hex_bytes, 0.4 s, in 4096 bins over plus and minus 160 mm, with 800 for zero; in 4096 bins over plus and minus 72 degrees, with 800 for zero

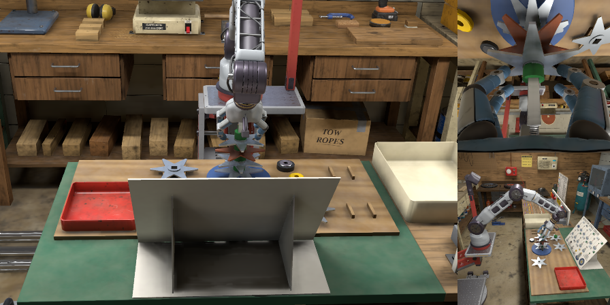R 53 678 1423, -4 81 58, -100 0 -7, 75, tips 19 -45 147, 18 46 147, -18 45 147, -18 -45 146. Base. Camera 844, 1 47 89, 100 -3 0

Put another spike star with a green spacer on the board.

83E7F784F7FF7F981277E8008178008007DF8008007E1800800826800800800800
